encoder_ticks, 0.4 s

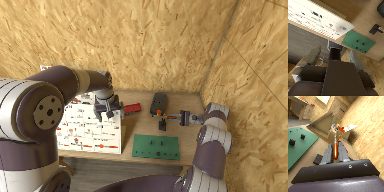R joints 38 84 7 65 -112 -100 160, 480 -258 107, 25 97 1, 71 -19 68, 20. L joints -19 14 6 107 0 53 19, 407 72 291, 0 0 -100, 0 -100 0, 94. Torso joints 794. Base. Camera 22 -16 811, 68 -12 -72, -17 -99 0
2481,3001,2125,2786,778,910,3868,20,1837,2212,2111,3261,2048,2656,2259,94,794,0,0,2048

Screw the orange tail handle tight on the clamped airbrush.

2479,2984,2156,2763,779,907,3481,20,1837,2212,2111,3260,2048,2656,2259,94,794,0,0,2048
